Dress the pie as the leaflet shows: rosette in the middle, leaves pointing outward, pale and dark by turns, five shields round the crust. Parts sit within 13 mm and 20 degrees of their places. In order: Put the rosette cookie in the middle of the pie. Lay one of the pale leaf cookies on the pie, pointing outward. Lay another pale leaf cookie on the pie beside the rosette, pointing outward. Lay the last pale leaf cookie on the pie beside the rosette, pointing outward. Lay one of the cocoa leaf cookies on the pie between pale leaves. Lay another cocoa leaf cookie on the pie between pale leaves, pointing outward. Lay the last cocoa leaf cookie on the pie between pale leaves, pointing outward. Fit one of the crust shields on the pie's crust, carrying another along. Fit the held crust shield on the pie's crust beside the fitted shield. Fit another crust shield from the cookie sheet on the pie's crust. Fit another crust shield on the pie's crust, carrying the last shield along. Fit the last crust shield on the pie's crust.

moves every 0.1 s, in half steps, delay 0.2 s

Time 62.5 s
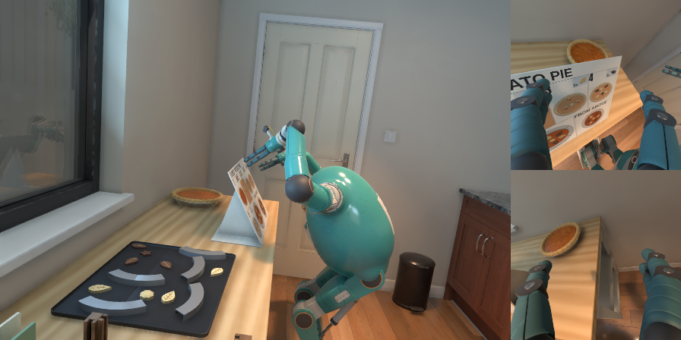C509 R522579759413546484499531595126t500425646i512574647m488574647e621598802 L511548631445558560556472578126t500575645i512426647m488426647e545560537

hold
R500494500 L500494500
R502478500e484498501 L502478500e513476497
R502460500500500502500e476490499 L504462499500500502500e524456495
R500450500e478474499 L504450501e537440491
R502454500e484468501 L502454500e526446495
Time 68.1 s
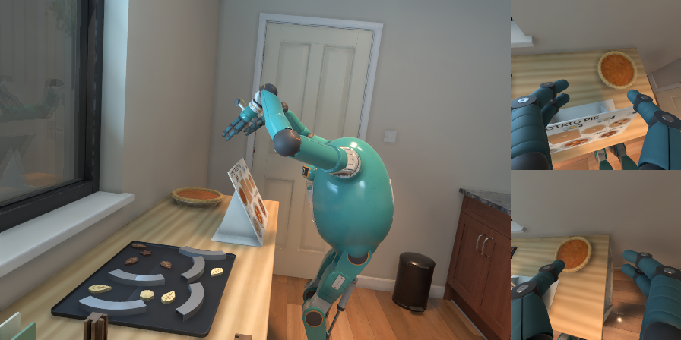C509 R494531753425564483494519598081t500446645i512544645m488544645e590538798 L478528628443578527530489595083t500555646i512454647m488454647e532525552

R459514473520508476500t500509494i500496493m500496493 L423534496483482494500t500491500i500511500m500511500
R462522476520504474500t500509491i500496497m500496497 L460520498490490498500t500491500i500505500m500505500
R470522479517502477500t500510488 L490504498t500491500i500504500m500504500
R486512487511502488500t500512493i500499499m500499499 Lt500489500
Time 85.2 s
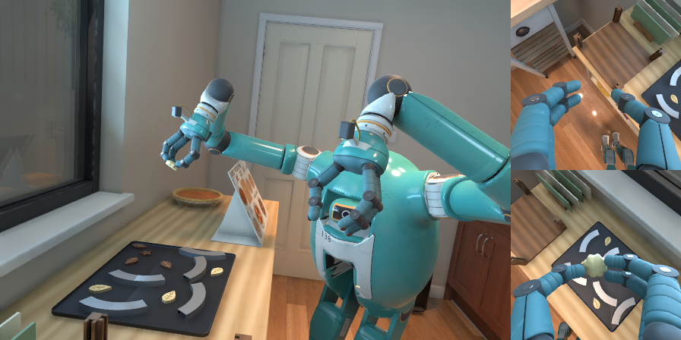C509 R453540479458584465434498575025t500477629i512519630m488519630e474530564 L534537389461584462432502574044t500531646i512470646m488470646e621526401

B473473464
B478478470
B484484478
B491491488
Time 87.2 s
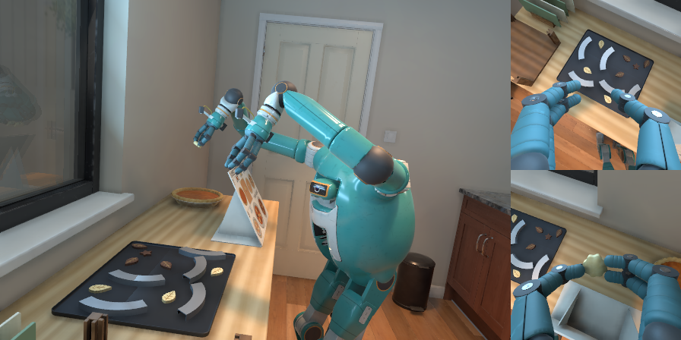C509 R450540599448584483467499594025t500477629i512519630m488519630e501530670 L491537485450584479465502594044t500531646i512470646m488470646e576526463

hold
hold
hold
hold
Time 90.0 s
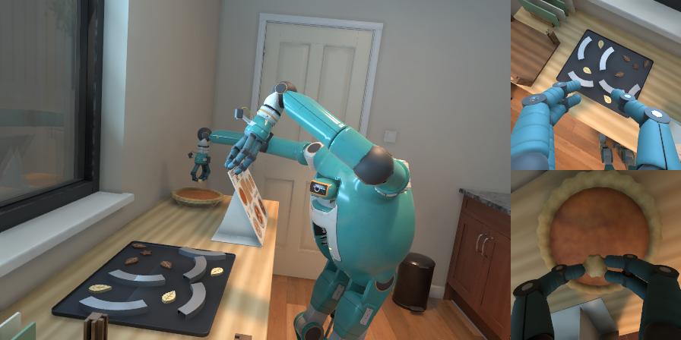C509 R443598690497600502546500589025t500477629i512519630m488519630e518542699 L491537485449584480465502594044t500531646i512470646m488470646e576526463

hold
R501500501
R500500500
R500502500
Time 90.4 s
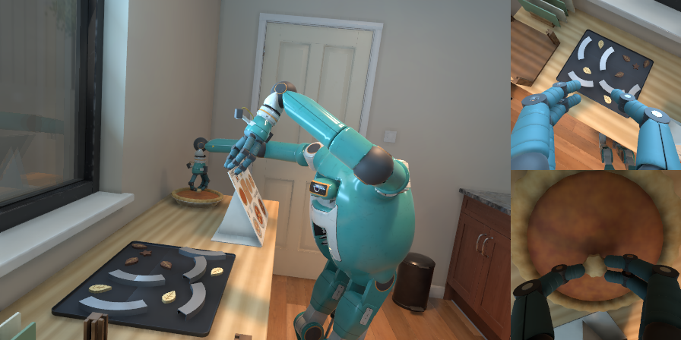C509 R443608691502600502552497586025t500477629i512519630m488519630e516547696 L491537485449584480465502594044t500531646i512470646m488470646e576526463

R499512501499498501500
R499522504497496500500
R500524503
R500522500
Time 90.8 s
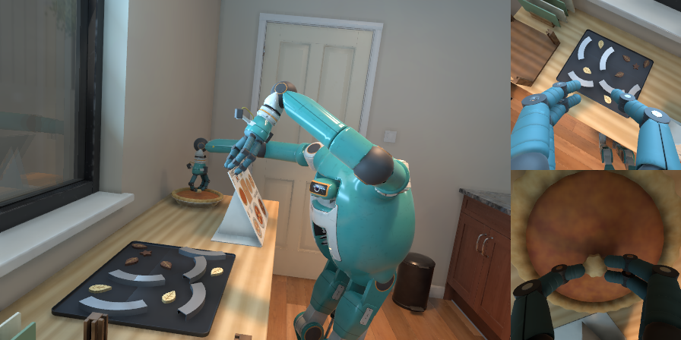C509 R443609691501600502551497586025t500477629i512519630m488519630e516548697 L491537485449584480465502594044t500531646i512470646m488470646e576526463

R500518500
R500512500
hold
R499506501
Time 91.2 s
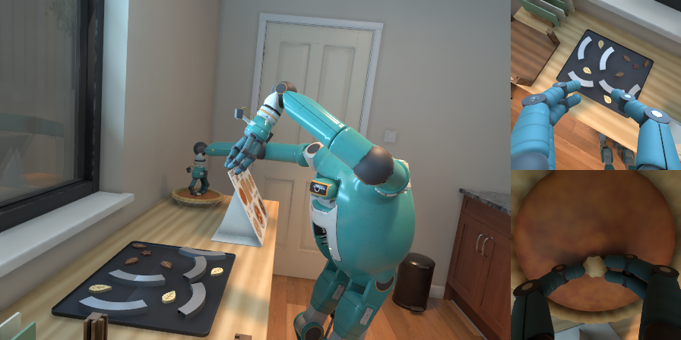C509 R443614692502600501550498587025t500477629i512519630m488519630e516550696 L491537485449584480465502594044t500531646i512470646m488470646e576526463

hold
Rt500503500i500495498m500495498
Rt500502500i500496499m500497499
R500504500t500501500i500499500m500499500
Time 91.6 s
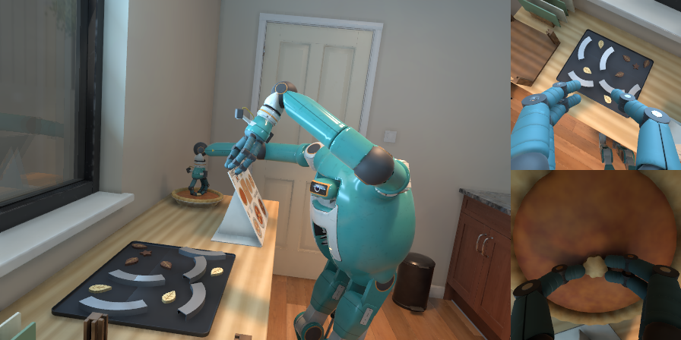C509 R442614692502600501550498587025t500478628i512519630m488519630e516550696 L491537485449584480465502594044t500531646i512470646m488470646e576526463

R500502500t500499500i500501500m500501500
Rt500498500i500502500m500502500
R500498500t500496500i500504500m500504500
R500486500t500495501i500505500m500505500
R500470500501500501500t500494501i500508500m500508500
R501456499501496501500t500496501i500506500
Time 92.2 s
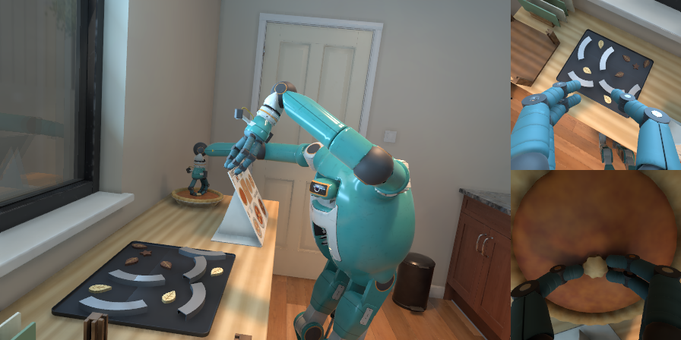C509 R442614692502600501550498587028t500476628i512521631m488521630e516550696 L491537485449584480465502594044t500531646i512470646m488470646e576526463

R501444496502494504500
R501424490502490510500
R504406487502488513500
R505398480502486513500
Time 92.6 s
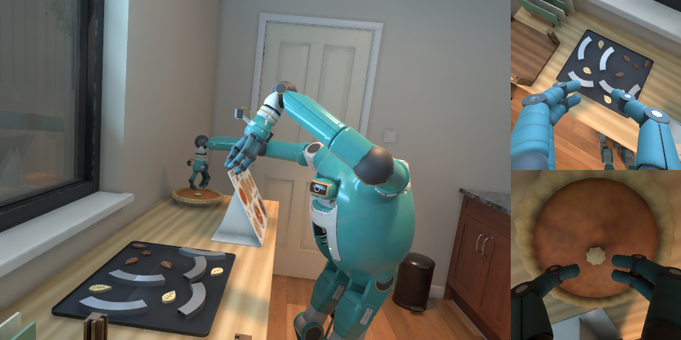C509 R442603691499600503547498588041t500470629i512528631m488528631e517546697 L491537485449584480465502594044t500531646i512470646m488470646e576526463

R504398471502486513500
R505402464502486513500
R506404457502484513500
R506410446502484513500
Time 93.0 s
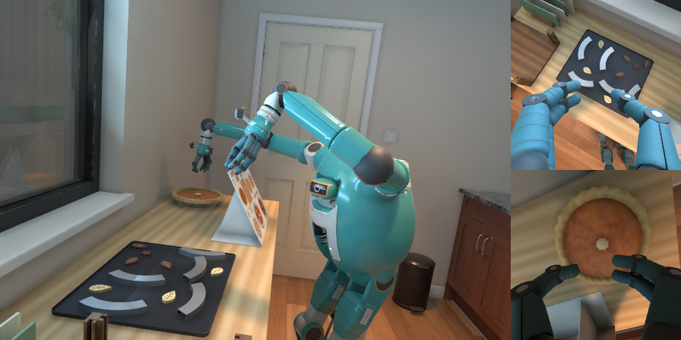C509 R443581686488599504538501593042t500470629i512529631m488529631e521536701 L491537485449584480465502594044t500531646i512470646m488470646e576526463

R506414436502486513500
R509424427503486511500
R510430420502484513500
R508440413502484513500
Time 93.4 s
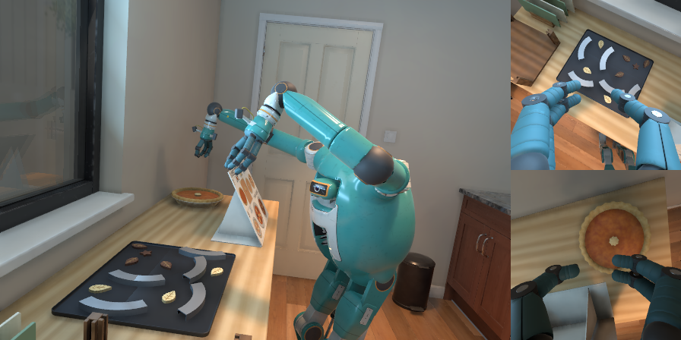C509 R444561673478597504526502596042t500470629i512529631m488529631e521530701 L491537485449584480465502594044t500531646i512470646m488470646e576526463

R509448409502486513500
R509456403502486513500
R509464400502486513500
R509472398502486513500e474484460
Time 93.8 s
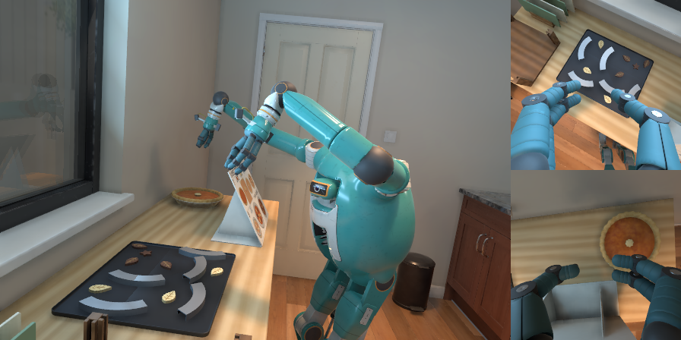C509 R446548654468595503515502599042t500470629i512529631m488529631e517528695 L491537485449584480465502594044t500531646i512470646m488470646e576526463

R511478397504484514500e477478460
R511482397504484514500e473486455
R508486395501484514500
R510492393501484514500
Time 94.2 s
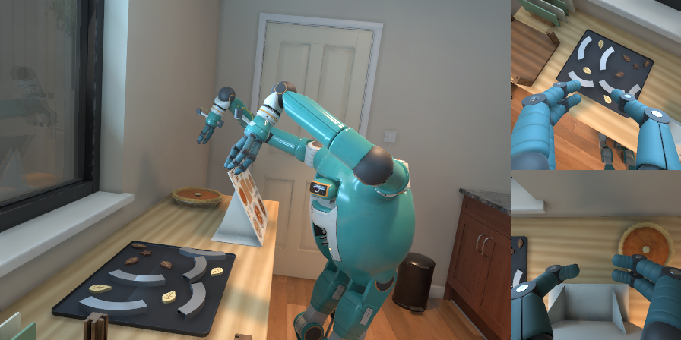C509 R448542631458591501503500600042t500470629i512529631m488529631e510525686 L491537485450584480465502594044t500531646i512470646m488470646e576526463

R511496395502486513500e477484445
R510498402502486513500e481480446
R508498413501488511500e483492450
R504502447500492506500e490498467
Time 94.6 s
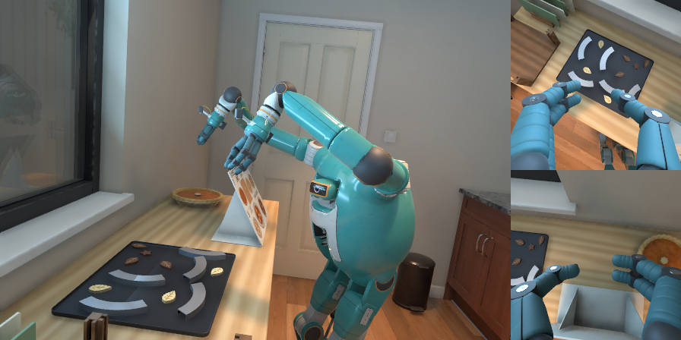C509 R450540607449586497492498600042t500470629i512529631m488529631e504522674 L491537485450584480465502594044t500531646i512470646m488470646e576526463

hold
hold
R500502503
hold
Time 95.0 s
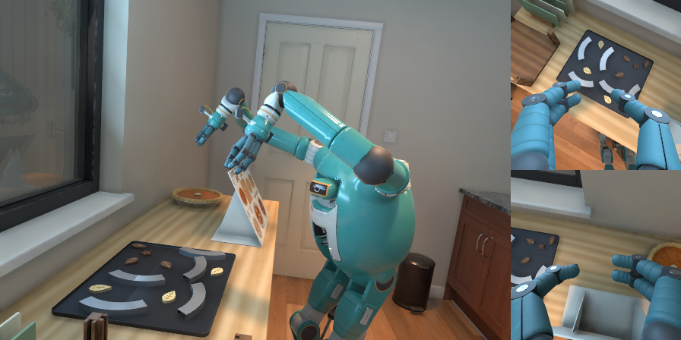C509 R451540598446584495487497599042t500470629i512529631m488529631e502521666 L491537485449584480465502594044t500531646i512470646m488470646e576526463

B503503504
B507509512
B511515520
B516520527
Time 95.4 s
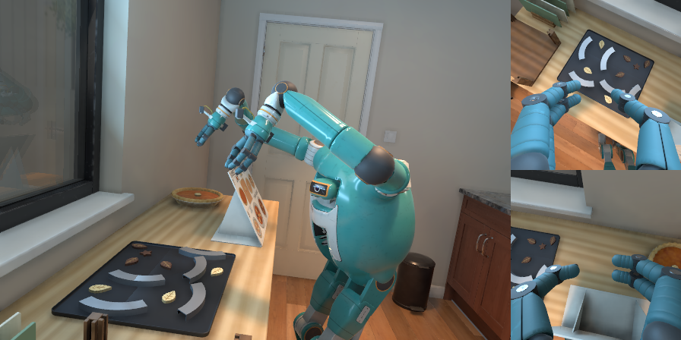C509 R451540596446584494486498599042t500470629i512529631m488529631e501521665 L492537483450584479464502593044t500531646i512470646m488470646e576526462

B520525534
B523529539
B525533543
B526535547
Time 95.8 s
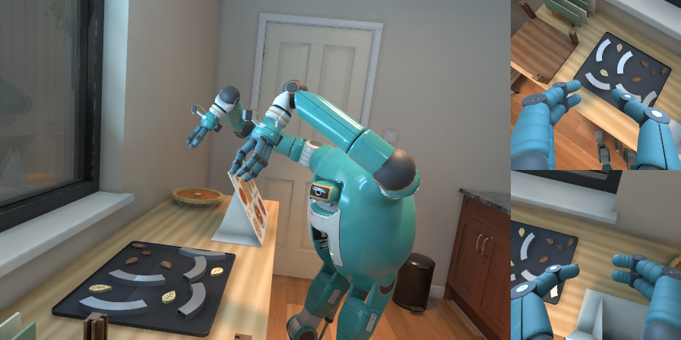C509 R447540574446584490479498598042t500470629i512529631m488529631e493521647 L497537465451584475457502590044t500531646i512470646m488470646e583526450

B527536549
B527536548
B526535546
B524533544
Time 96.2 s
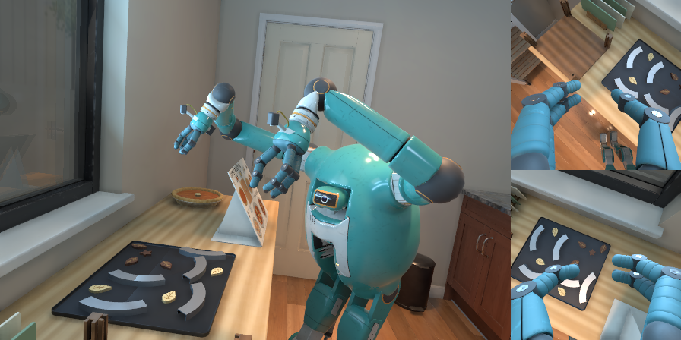C509 R446540528449584482463498593042t500470629i512529631m488529631e480521611 L513537428456584468443502582044t500531646i512470646m488470646e598526430

B522529540
B520525534
B516521528
B512515521
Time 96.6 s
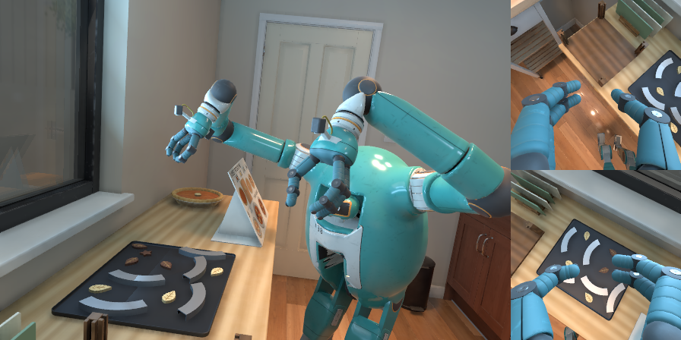C509 R451540490451584476452497588042t500470629i512529631m488529631e474521576 L530537400460584463433502574044t500531646i512470646m488470646e615526412

B508509513
hold
hold
hold
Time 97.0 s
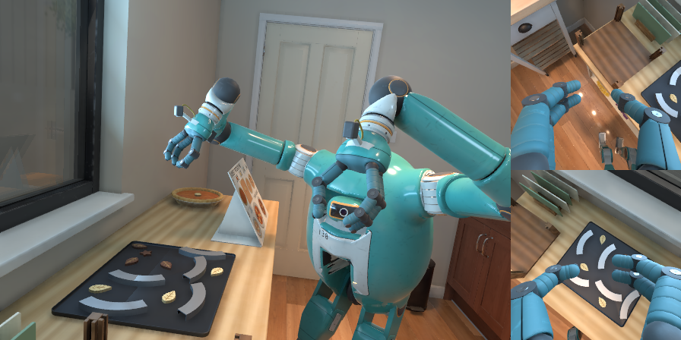C509 R455540474453584473447497585042t500470629i512529631m488529631e472521559 L538537388462584461429501571044t500531646i512470646m488470646e624526405

hold
hold
hold
hold
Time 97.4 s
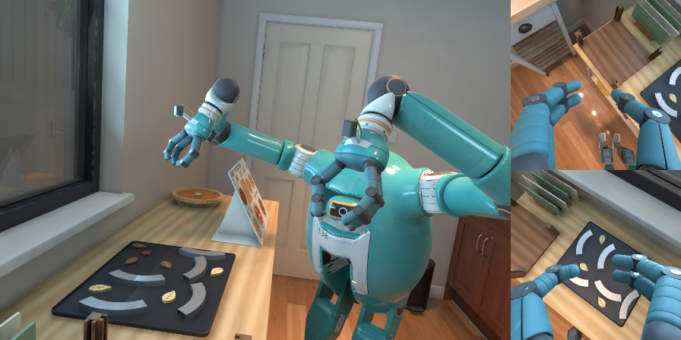C509 R454540476453584473447498585042t500470629i512529631m488529631e472521559 L538537389463584460429502571044t500531646i512470646m488470646e624526405

hold
R508524479504500494500
R516550456508500488500
R517574453511500484500
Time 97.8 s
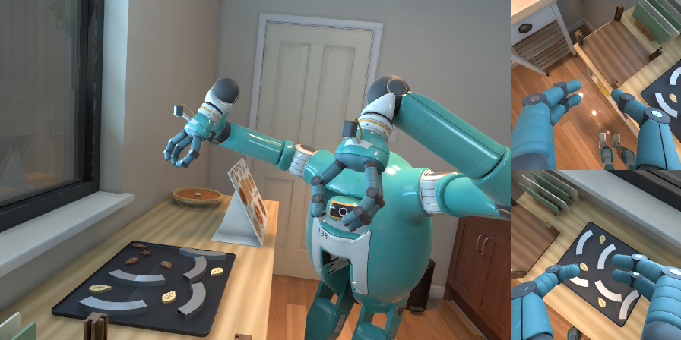C509 R454540475453584473447498585042t500470629i512529631m488529631e472521559 L538537389463584460429502571044t500531646i512470646m488470646e624526405

R513584464511500484500
R509590474510500483500
R506594478510500483500
R505596481510500483500
